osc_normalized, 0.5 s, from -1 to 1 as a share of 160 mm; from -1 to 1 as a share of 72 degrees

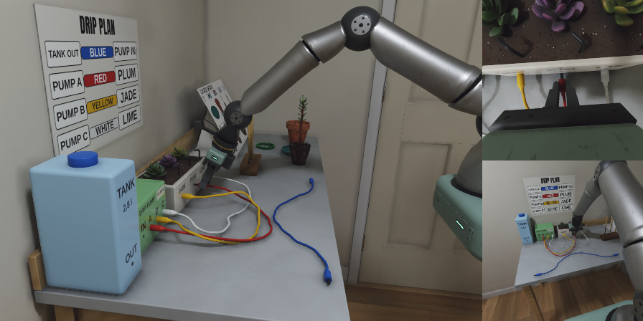R 747 -79 49, 42 -2 -91, -5 -100 0, 12. Base. Camera 498 887 435, 14 -94 -30, -99 -15 2

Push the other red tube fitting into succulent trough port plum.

[0.080, 0.000, -0.001, 0.000, 0.000, 0.000, 0.99, 0.000, 0.000, 0.000]
